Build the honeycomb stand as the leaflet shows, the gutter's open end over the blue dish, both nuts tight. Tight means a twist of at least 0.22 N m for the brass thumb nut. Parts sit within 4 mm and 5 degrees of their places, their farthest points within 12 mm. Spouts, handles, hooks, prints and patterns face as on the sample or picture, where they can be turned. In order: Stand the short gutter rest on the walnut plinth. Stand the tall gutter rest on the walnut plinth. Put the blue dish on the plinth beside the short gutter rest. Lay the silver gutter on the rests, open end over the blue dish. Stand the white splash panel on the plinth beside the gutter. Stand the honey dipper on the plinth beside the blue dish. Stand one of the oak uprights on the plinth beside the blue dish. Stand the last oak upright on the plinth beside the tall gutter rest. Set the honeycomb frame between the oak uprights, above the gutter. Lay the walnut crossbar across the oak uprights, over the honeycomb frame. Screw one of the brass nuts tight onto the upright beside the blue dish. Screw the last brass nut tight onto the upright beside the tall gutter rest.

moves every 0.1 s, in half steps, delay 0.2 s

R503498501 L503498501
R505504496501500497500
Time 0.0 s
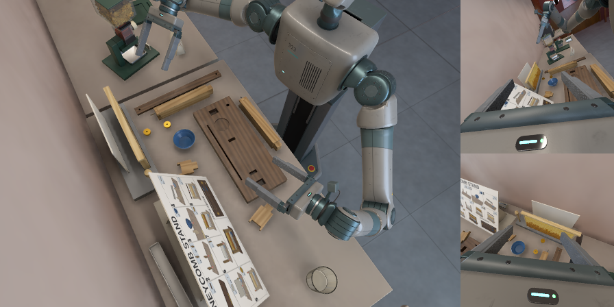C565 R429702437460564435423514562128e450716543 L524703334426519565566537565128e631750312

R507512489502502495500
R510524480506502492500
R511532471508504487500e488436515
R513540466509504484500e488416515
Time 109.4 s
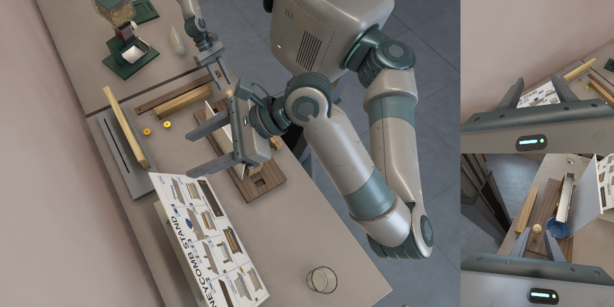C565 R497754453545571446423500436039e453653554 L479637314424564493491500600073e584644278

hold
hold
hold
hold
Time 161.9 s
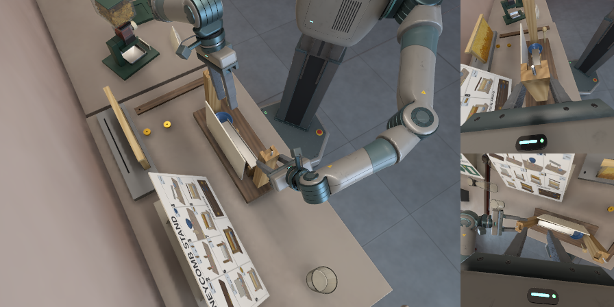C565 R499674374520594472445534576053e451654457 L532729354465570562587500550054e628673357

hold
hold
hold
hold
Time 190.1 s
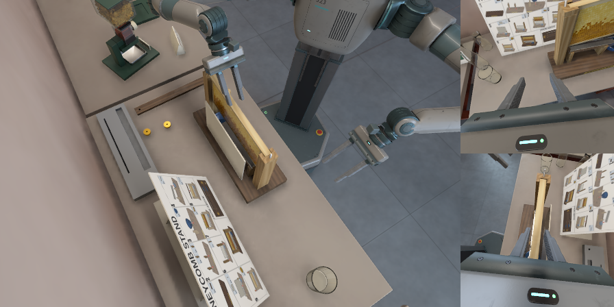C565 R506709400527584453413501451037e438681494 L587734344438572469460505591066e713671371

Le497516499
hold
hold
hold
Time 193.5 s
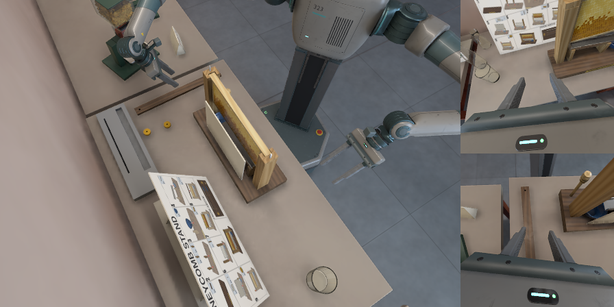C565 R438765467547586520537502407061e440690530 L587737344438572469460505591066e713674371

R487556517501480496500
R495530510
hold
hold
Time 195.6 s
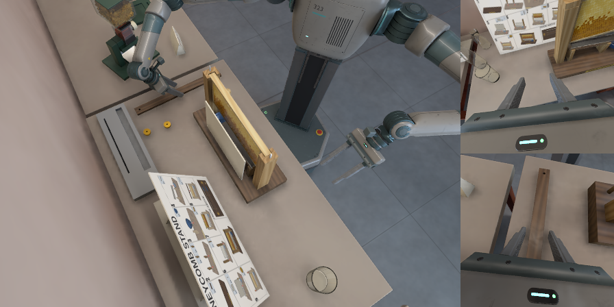C565 R440791474547584528552500414061e440699526 L587737344438572469460505591066e713675371

hold
R503498501500500500473
hold
hold
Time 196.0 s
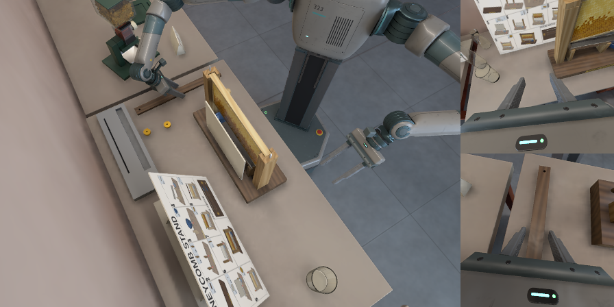C565 R441793474547584528552500414061e441699526 L587737344438572469460505591066e713675371

hold
hold
R503498501500500500494
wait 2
R503492501
R503486501
R503470501
R502456499499502503500
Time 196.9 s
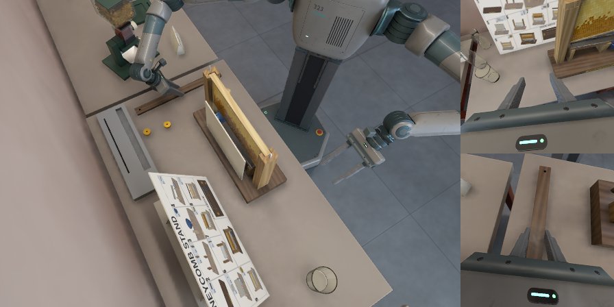C565 R441793474547584528552500414038e441699526 L587737344438572469460505591066e713675371

R505432496499504504500
R507412491500510506500
R512388485501516508500
R517372481501522510500
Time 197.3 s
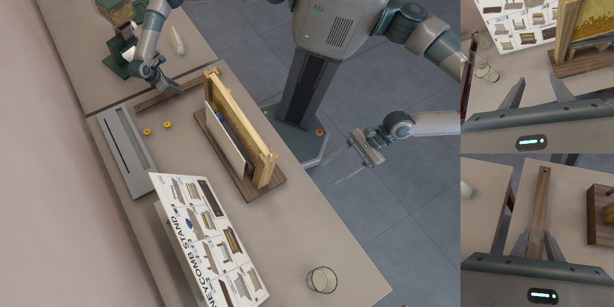C565 R441785474546585527551500414038e440695529 L587737344438572469460505591066e713675371

R517360477500526513500
R519354476500530513500
R520352474500530513500
R522350473500532513500
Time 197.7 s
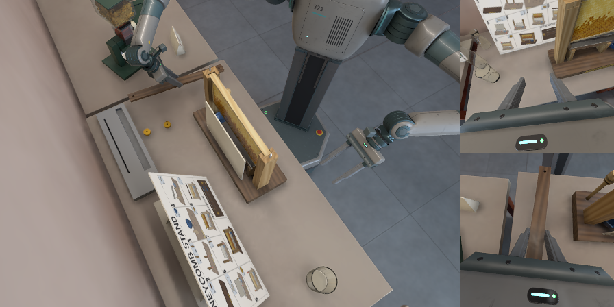C565 R443766470543587522540504408038e441687535 L587737344438572469460505591066e713675371

R522350473500532511500
R522350473500532511500
R520350474499532509500
R520350474497532510500
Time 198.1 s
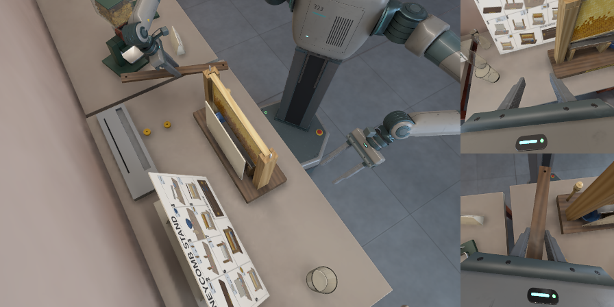C565 R446742466540591515522506403038e441681539 L587737344438572469460505591066e713675371

R520350474496532508500
R520356474496532508500
R520378478498528505500e491488469
R516402484497522503500e493482473 Le498498501
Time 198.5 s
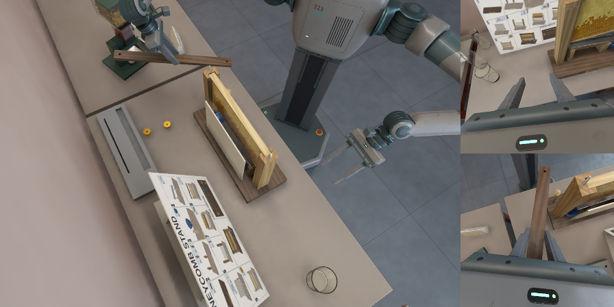C565 R448718461537593506504505400038e441678537 L587737344438572469460505591066e713675371

R512422487499516503500
R511432488499514503500
R511434488499514503500
R511432488496516501500
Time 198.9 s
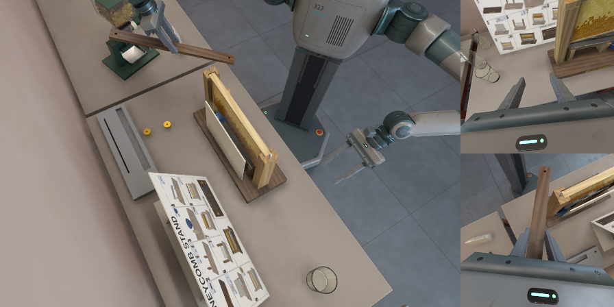C565 R450702458535594501491504400038e440676533 L587737344438572469460505591066e713674371

R511430488496516501500
R513428489496516501500e503452490
R514422486496516501500e504442492
R520404478496522501500e504432482
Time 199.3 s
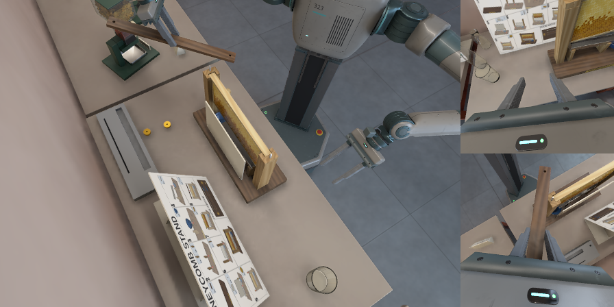C565 R452692456534594496483502401038e439670531 L587737344438572469460505591066e713674371

R528386465494530502500e505424471
R542390445494534502500e504426456
R557414427494534500500
R574446408494534500500
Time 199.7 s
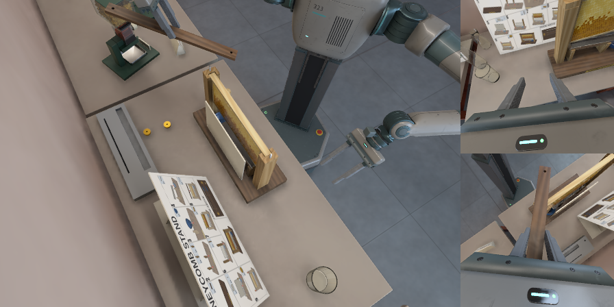C565 R454678452532594491471500404038e440660528 L587737344438572469460505591066e713675371

R585472392493534498500
R592486383490534497500
R595494377490532495500e504464428
R595500379489532493500e507464430
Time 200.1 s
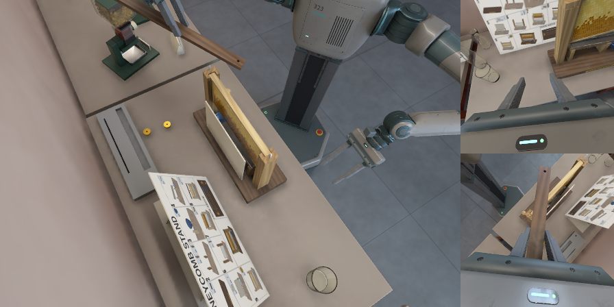C565 R465670437529594482453498412038e440653518 L587737344438572469460505591066e713675371

R592510383491532493500
R585530392490532491500
R577554401490532491500
R569582412490532489500
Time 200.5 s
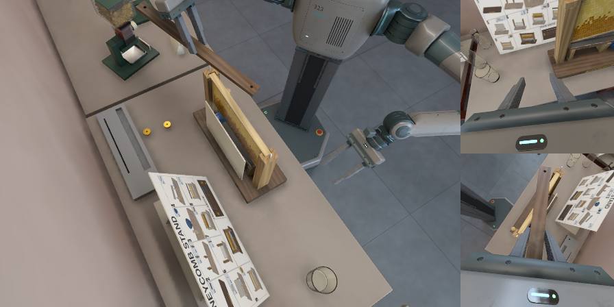C565 R480670417528592473438496422038e441647507 L587737344438572469460505591066e713675371

R559602422490532489500 L501498502
R555616428489530487500e493536473
R553618433489530487500e494532472
R550612438489528487500
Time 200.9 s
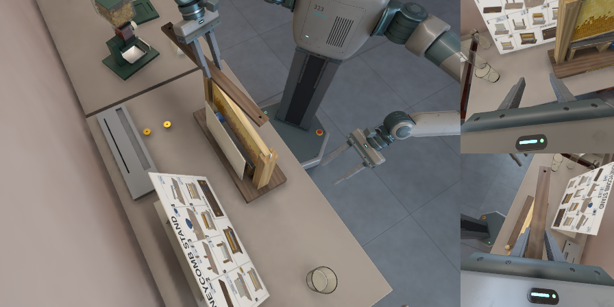C565 R490683402527589463424496435038e441651501 L587737343438572469460505591066e713675371

R545600446492524488500
R535576460492518490500
R522552473
R512528487496506495500
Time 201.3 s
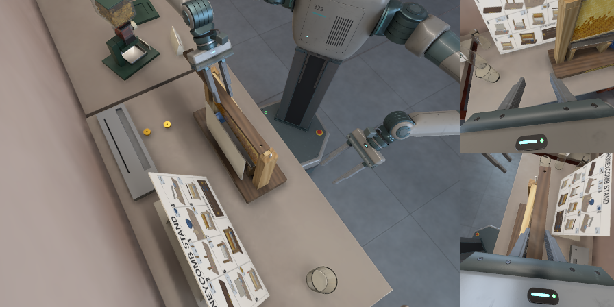C565 R498701392527585455415498447038e440655497 L588737343438572469460505591066e713675371

hold
hold
hold
hold
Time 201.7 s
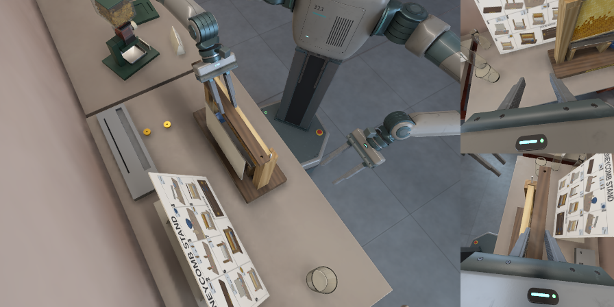C565 R500706389527584452413500450038e440657496 L587737343438572469460505591066e713675371

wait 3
R499498504
hold
hold
R501498502
hold
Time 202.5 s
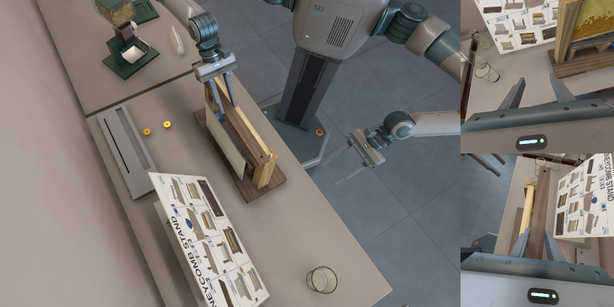C565 R500706390527583452413500450038e440657496 L588737343438572469460505591066e713675371

hold
R506498504
R509500507
R519502512
R528502518
R538504523501500502500
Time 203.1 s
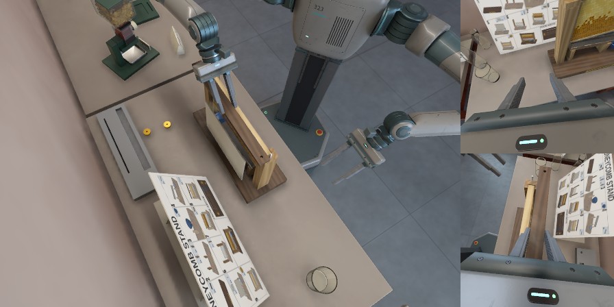C565 R500706390527584452413500450038e440657496 L587737343438572469460505591066e713675371

R543504525
R540502522
R530502519
R520502514
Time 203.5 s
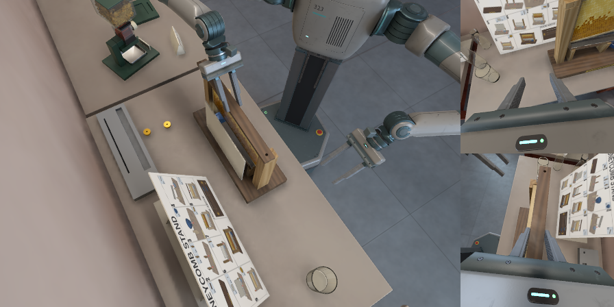C565 R506707393527584452413499450038e440657495 L587737343438572469460505591066e713675371

R510504509
R503506503
R500506500
hold
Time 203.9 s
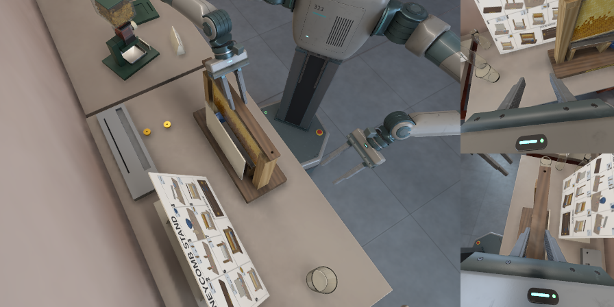C565 R509708395527584453413499450038e440657495 L588737343438572469460505591066e713675371

R502502499
R504500501500502500500
R506500504
R506500506
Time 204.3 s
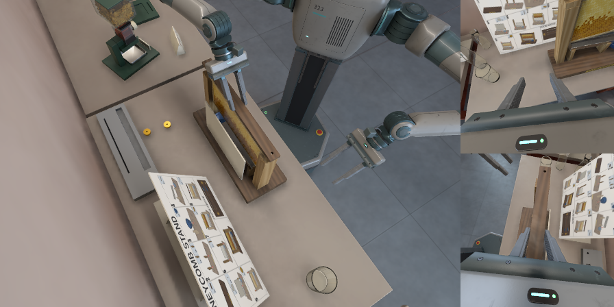C565 R509709394527584452413500450038e440657495 L587737343438572469460505591066e713675371

R503500508
hold
R498500507
R497498503
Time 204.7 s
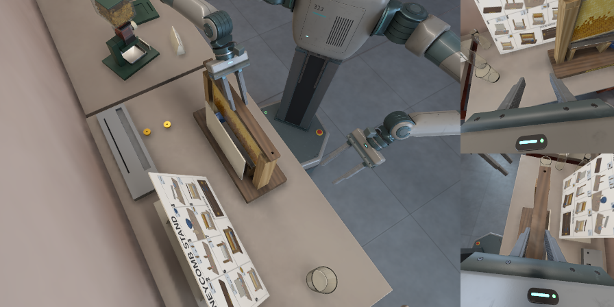C565 R509709395526584452413499451038e440657494 L587737343438572469460505591066e713675371

R494498502
R496498499
R499500498
hold
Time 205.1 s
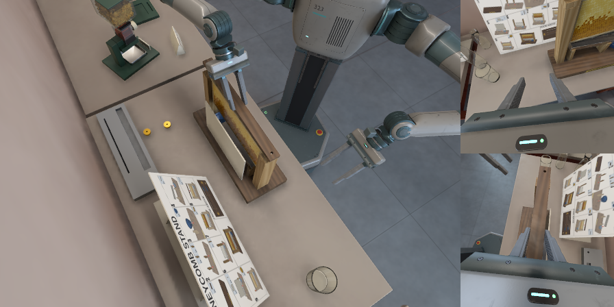C565 R509709395526584453413500451038e440657495 L588737343438572469460505591066e713675371

R504504501e501494497
Re500496500
hold
hold
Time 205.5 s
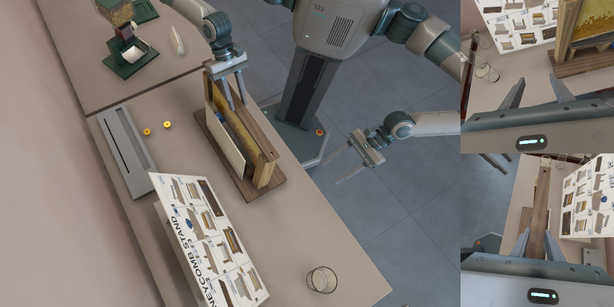C565 R509710395527584453413500451038e440657495 L588738343438572469460505591066e713675371

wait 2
R503502503
R505506502500498500500
R505508502
R503508501
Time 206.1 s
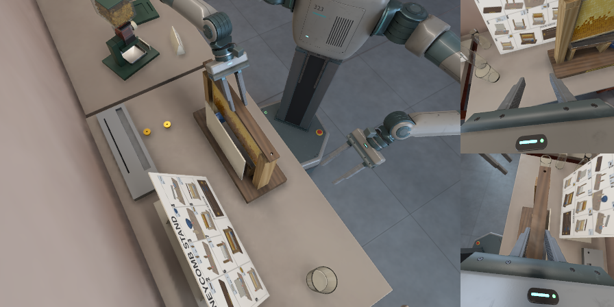C565 R509710395526584453413500451038e440657495 L587737343438572469460505591066e713675371

R499508503
R495508504
R493508505
R495508504
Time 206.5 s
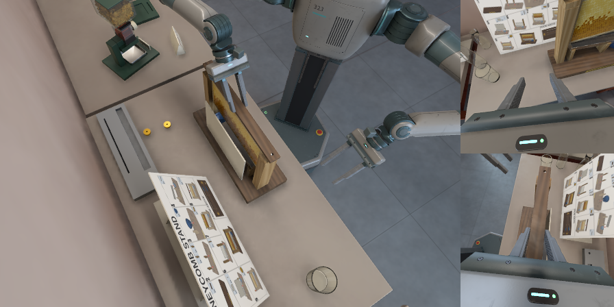C565 R509712395527584453413500450038e440658495 L587737343438572469460505591066e713675371

R498508505
R503508503
R505510502
R505512502
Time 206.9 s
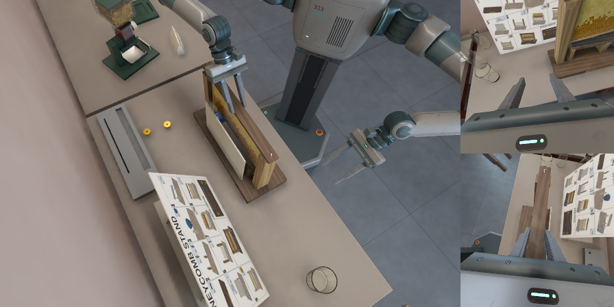C565 R508714395527584453413500450038e439659495 L588737343438572469460505591066e713675371

R503512501
R501512502
R501514502
R501518502
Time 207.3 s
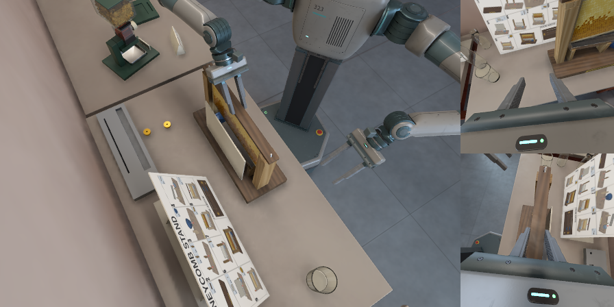C565 R509715395527584453413500450038e439660495 L588737343438572469460505591066e713675371

R501498502500500500500
hold
hold
hold
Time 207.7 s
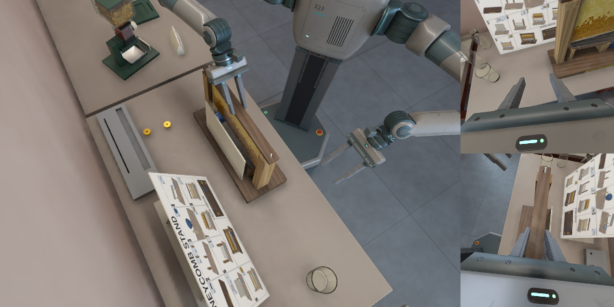C565 R509715395527584452413500450038e439660495 L588737344438572469460505591066e713675371

hold
hold
R501498504500500500513
hold
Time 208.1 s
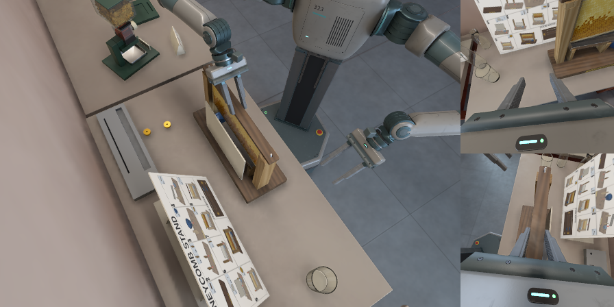C565 R509715395527584452413500450038e439660495 L588737343438572469460505591066e713675371

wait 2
R499496503
R498490505
R495478510
R491462518
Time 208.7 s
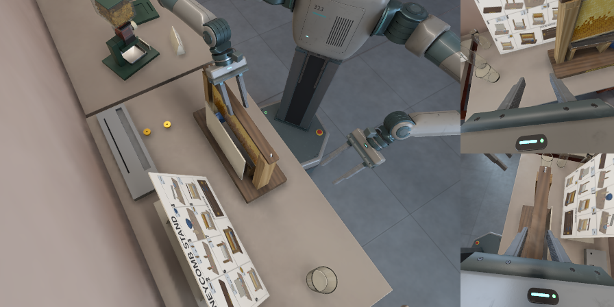C565 R509715395527584452413500450051e439660495 L588737343438572469460505591066e713675371

R491452522
R491454522
R493466517
R496480512
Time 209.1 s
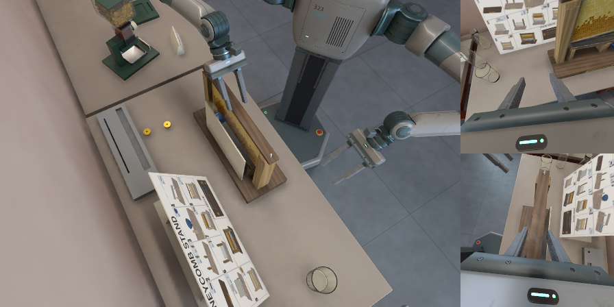C565 R507709398527584452413500450051e439658499 L588737343438572469460505591066e713675371

hold
hold
hold
R491496503499498503500
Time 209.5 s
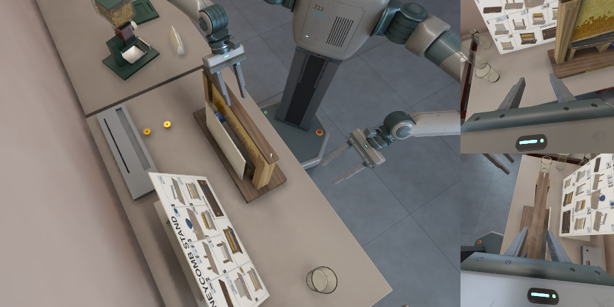C565 R507707399527584452413500450051e439658500 L588737343438572469460505591066e713675371

R477494506500494506500
R450488509500486511500
R426484513502478516500e497500529
R400480516501470521500e497502535
R382480520500464525500e499504532
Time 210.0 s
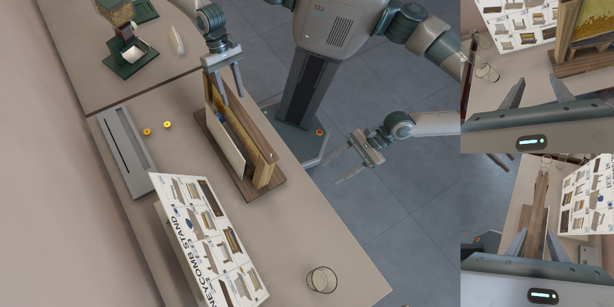C565 R502706400526585454416497446051e439658503 L588737343438572469460505591066e713675371

R370480523501460527500e497510533
R366484524501458527500e499508526
R364492523503458527500e498506520
R364496523503458527503
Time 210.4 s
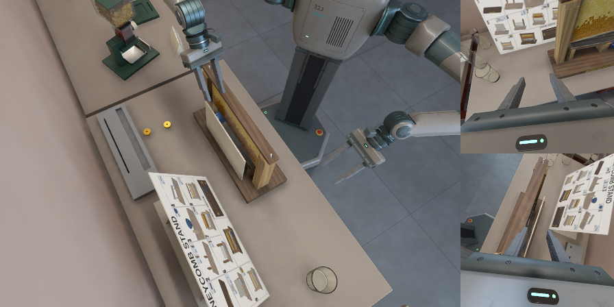C565 R486703402524588458427488433051e438659508 L587737344438572469460505591066e713675371

R364498523504458524500
R362500523504458524500
R362500523504456524500
R366504522504456524500
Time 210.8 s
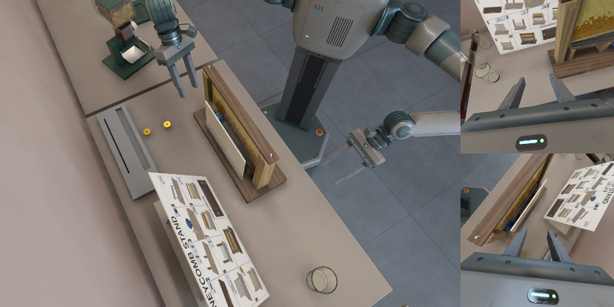C565 R461702406520592466449480416054e438661511 L587737343438572469460505591066e713675371

R376518521504456524500e500498483
R388536520506456523500
R409562517506456523500
R427588515505454521500
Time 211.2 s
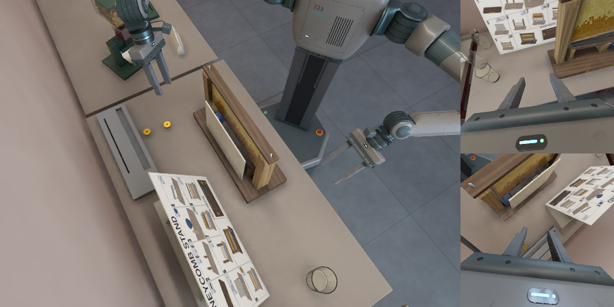C565 R442703409518594471471477407054e438661510 L587737344438572469460505591066e713675371

R441610512507454521500
R449622512507454519500
R455626512509454518500
R457628511508454516500e499532473
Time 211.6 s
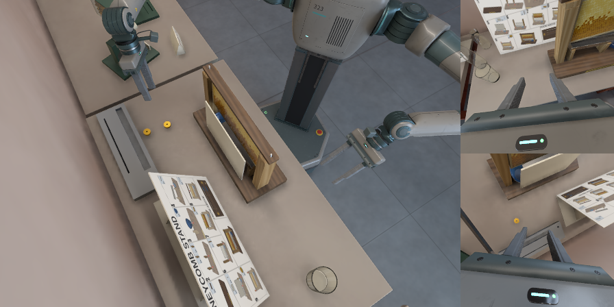C565 R427718411513597479501479402054e438666507 L587737344438572469460505591066e713675371

R459628510508454516500e499530468
R457628511508454516500
R458628513509454514500
R458628513509454514500
